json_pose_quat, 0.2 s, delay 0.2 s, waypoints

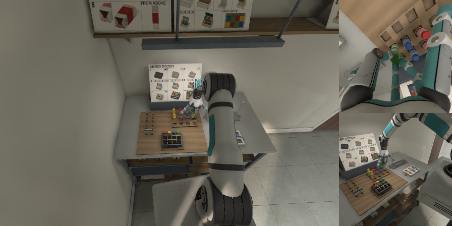R 695 -137 135, 0 0 -100, 99 -12 0, 16, tips 0 -17 146, 107 -35 134, 9 12 147, -9 13 147, -108 -35 133. Base. Camera 20 172 961, 63 -11 -77, -17 -99 0
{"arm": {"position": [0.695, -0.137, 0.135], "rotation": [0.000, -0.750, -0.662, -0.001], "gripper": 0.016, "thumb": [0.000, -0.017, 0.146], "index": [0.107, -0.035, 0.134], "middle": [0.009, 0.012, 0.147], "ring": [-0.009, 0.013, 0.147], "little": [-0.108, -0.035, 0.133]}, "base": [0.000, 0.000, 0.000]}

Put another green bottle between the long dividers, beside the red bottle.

{"arm": {"position": [0.648, -0.058, 0.165], "rotation": [-0.002, -0.749, -0.662, 0.001], "gripper": 0.001, "thumb": [0.000, -0.008, 0.141], "index": [0.099, -0.032, 0.140], "middle": [0.005, 0.007, 0.143], "ring": [-0.005, 0.006, 0.142], "little": [-0.099, -0.032, 0.140]}, "base": [0.000, -0.001, 0.000]}
